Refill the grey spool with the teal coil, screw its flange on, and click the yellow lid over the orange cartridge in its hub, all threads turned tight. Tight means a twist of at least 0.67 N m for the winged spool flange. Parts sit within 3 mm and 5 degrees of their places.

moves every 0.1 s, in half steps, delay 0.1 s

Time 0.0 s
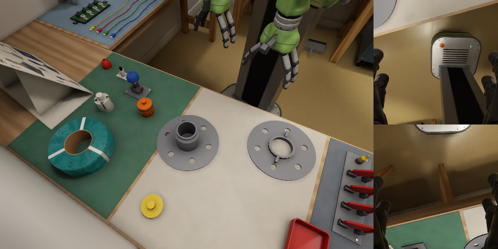C557 R523613416500600500569500428126t518426647i518574647m482574647r482426647e542575486 L561613367500600500431500572127t518574647i518426647m482426647r482574647e615576415

hold
B502500504
B507501515
R500500500 L500500500 B515502531
B522503546
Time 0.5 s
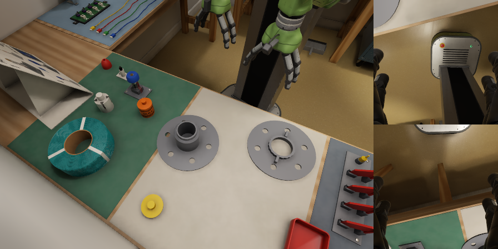C557 R523613414500600500571500429126t518426647i518574647m482574647r482426647e541575485 L563613365500600500429500570127t518574647i518426647m482426647r482574647e615576415

B528504558
B532506567
B535507574
B537507577
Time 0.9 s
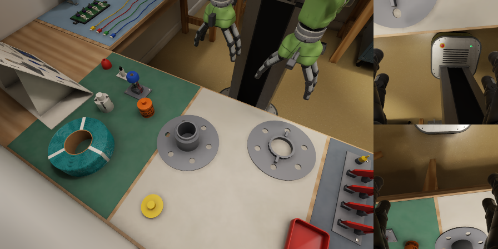C557 R525613393500600500582500443126t518426647i518574647m482574647r482426647e532575468 L572613352500600500418500557127t518574647i518426647m482426647r482574647e615576411

B536506576
B534506572
B529505564
B525504553
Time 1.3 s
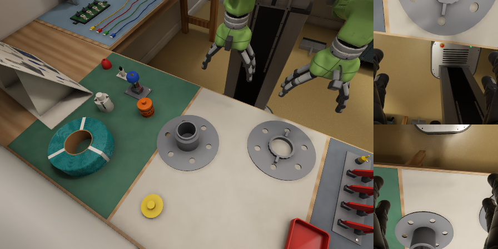C557 R532613368500600500592500461126t518426647i518574647m482574647r482426647e523575443 L587614338500600500408500539127t518574647i518426647m482426647r482574647e617576405

B518503539
B512502524
hold
hold
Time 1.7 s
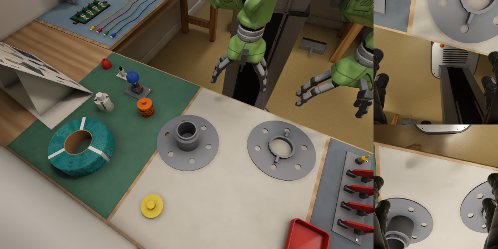C557 R538613357500600500596500471126t518426647i518574647m482574647r482426647e520575429 L595614333500600500404500529127t518574647i518426647m482426647r482574647e618576402

hold
hold
hold
hold
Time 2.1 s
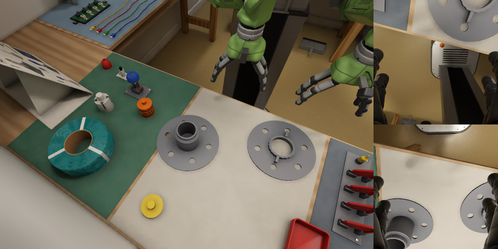C557 R538613358500600500596500470126t518426647i518574647m482574647r482426647e520575428 L595613334500600500404500529127t518574647i518426647m482426647r482574647e618576402

hold
hold
hold
hold
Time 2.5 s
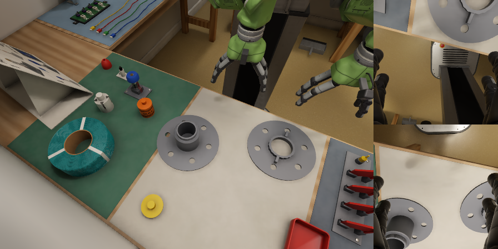C557 R538613357500600500596500470126t518426647i518574647m482574647r482426647e520575428 L595613333500600500404500529127t518574647i518426647m482426647r482574647e618576402

Rt500497499i500503499m500503499r500497499
Rt500489494i500511494m500511494r500489494
Rt500480487i500521488m500521488r500479488
Rt500477483i500525484m500525484r500475484
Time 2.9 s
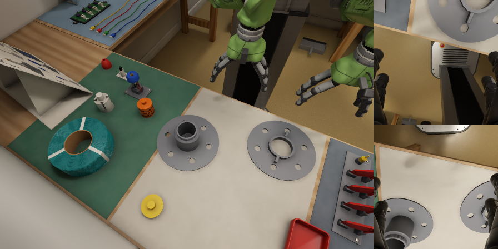C557 R538613358500600500596500470126t518420643i518579644m482579644r482421644e520575428 L595613333500600500404500529127t518574647i518426647m482426647r482574647e618576402

Rt500482485i500519486m500519486r500481486
Rt500491492
hold
hold
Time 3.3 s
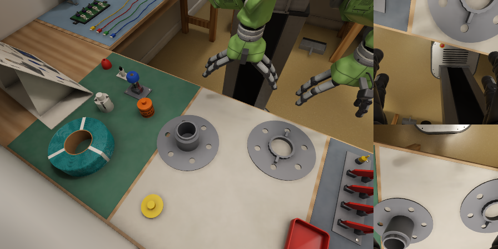C557 R538613358500600500596500470126t518399627i518600630m482600630r482400630e520575428 L595613333500600500404500529127t518574647i518426647m482426647r482574647e618576402

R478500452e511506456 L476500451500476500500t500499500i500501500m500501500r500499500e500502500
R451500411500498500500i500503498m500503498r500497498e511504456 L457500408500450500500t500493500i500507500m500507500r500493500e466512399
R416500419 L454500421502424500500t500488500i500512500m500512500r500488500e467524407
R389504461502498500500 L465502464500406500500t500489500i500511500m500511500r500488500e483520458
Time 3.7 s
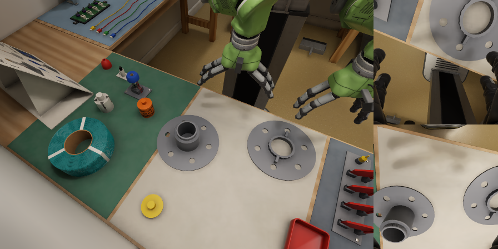C557 R531613347500600500596500471126t518399627i518601629m482601629r482399629e522575421 L590614322500600500400500507124t518570647i518430647m482430647r482570647e615576393

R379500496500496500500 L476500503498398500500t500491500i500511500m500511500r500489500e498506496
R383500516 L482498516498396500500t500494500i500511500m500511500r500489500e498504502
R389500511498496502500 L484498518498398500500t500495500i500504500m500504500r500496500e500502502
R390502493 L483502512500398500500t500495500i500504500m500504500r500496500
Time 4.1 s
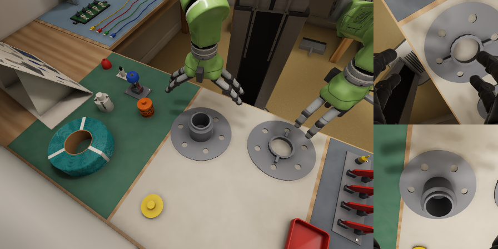C557 R508614345501600500596499473126t518399627i518603628m482603628r482397628e521572418 L585614322500600500420500440098t518558647i518445647m482445647r482555647e613578388

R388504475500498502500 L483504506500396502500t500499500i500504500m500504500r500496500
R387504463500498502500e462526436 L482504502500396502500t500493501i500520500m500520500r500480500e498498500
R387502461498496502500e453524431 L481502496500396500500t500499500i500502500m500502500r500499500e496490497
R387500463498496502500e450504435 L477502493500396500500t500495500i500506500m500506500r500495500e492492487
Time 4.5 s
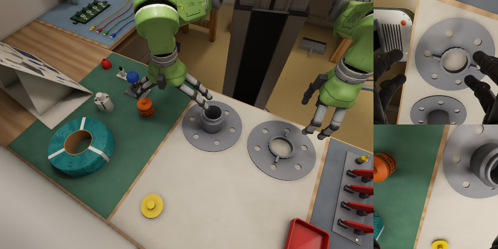C557 R485615340501600501597499475126t518399627i518603628m482603628r482397628e515573409 L581615323500600500481500402082t518552647i518455647m482455647r482545647e613580388

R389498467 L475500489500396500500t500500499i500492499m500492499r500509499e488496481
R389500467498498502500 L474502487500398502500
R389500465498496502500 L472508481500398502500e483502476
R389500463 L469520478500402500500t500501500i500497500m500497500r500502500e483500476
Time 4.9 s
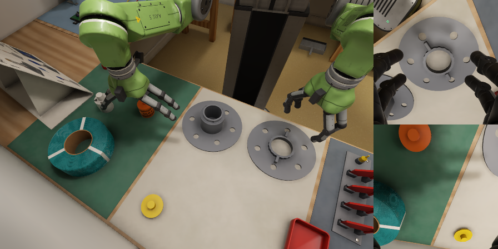C557 R462615332501600501597499478126t518399627i518603628m482603628r482397628e504572396 L576615320500600500551500414086t518551647i518450646m482450646r482551646e611579384

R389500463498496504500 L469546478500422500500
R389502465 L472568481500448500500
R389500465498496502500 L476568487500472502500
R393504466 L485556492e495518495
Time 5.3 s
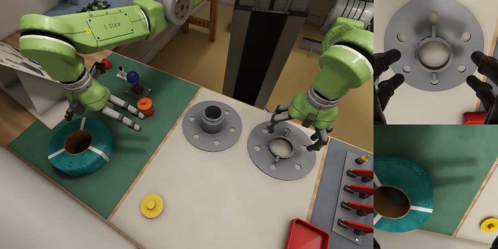C557 R439616324501600501598499480126t518399627i518603628m482603628r482397628e489567384 L569626315501600501586500448089t518552647i518448647m482448647r482552647e607583379

R399518468498498502500 L494532497
R412536472
R439548481
R464548488 L504498502498500500500
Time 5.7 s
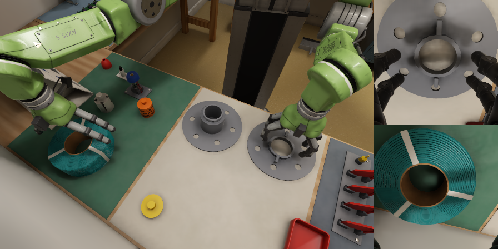C557 R419621318502600501598499482126t518399627i518603628m482603628r482397628e474559373 L568632314500600501587501450089t518552647i518448647m482448647r482552647e607586379

R487534495
hold
hold
R504498502498498502500
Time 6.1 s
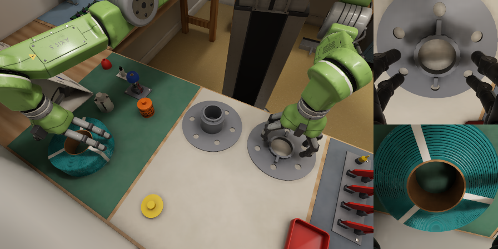C557 R416626317501600501598500482126t518399627i518603628m482603628r482397628e470558371 L568632314500600500587500450089t518552647i518448647m482448647r482552647e607586379

hold
hold
hold
hold
L504498502
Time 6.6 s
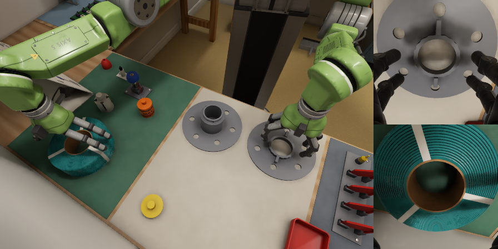C557 R416627317500600500598500482126t518399627i518603628m482603628r482397628e470559372 L568632314500600500587500450089t518552647i518448647m482448647r482552647e607586379

R506496503
hold
hold
hold
R502514502
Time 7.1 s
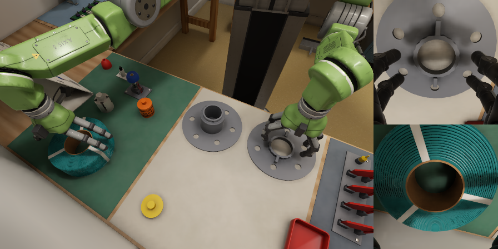C557 R416626317500600500598500483126t518399627i518603628m482603628r482397628e470559372 L568632314500600500587500450089t518552647i518448647m482448647r482552647e607586379

R502530504
R502538504
R502534502
R504522502
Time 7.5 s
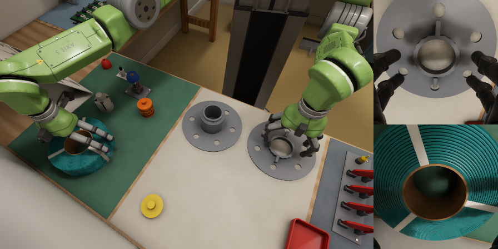C557 R416632317500600500598500483126t518399627i518603628m482603628r482397628e470560372 L568632314500600500587500450089t518552647i518448647m482448647r482552647e607586379

hold
hold
hold
hold
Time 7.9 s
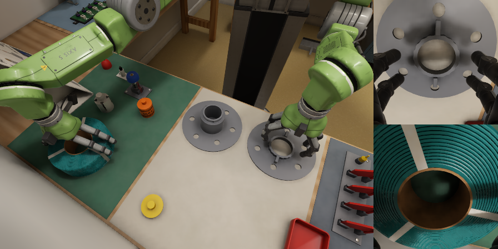C557 R416635317500600500598500482126t518399627i518603628m482603628r482397628e470561371 L568632314500600500587500450089t518552647i518448647m482448647r482552647e607586379

hold
Rt500506504i500494504m500494504r500506504
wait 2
Rt500505505i500495503m500495503r500506503
Rt500504504i500495503m500495503r500499500
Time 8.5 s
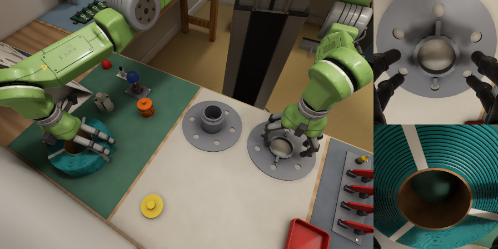C557 R416635317500600500598500482126t518404631i518597632m482597632r482402632e470561371 L568632314500600500587500450089t518552647i518448647m482448647r482552647e607586379

Rt500504504i500495503m500499501r500499499
Rt500508504i500488507m500488507r500513508
Rt500518509i500473513m500473514r500530515
Rt500527511i500459516m500458516r500543517
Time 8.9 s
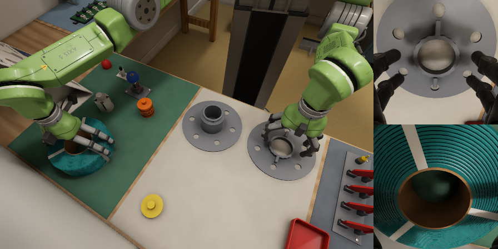C557 R416635317500600500598500483126t518406633i518594634m482595633r482404632e470561371 L568632314500600500587500450089t518552647i518448647m482448647r482552647e607586379

Ri500460515
R502492502r500539515
R502476502
R502446502
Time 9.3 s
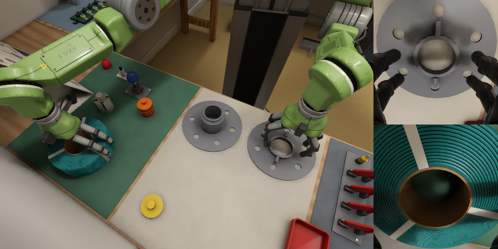C557 R416634317500600500599500483126t519409634i518592635m482592635r482407634e470561371 L568632314500600500587500450089t518552647i518448647m482448647r482552647e607586379

R502412502 L504498503
R517394504
R544392511
R572416516
